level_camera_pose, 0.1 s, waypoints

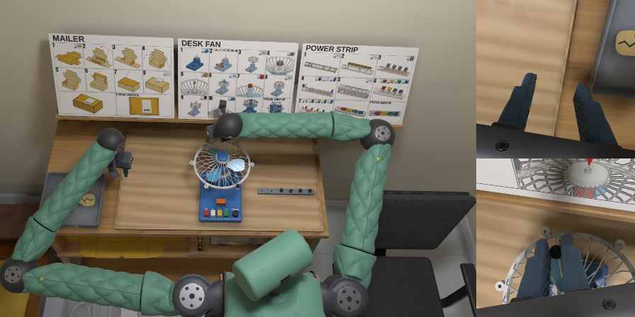R 25 1477 1039, -19 86 47, 92 0 38, 12. L -328 1564 898, 0 100 0, -100 0 8, 40. Camera 1762, 6 85 53, 100 -7 0
R506869510481586547592500538012 L418891475500600500400500508040

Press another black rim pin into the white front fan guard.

R503874511481587546592500538000
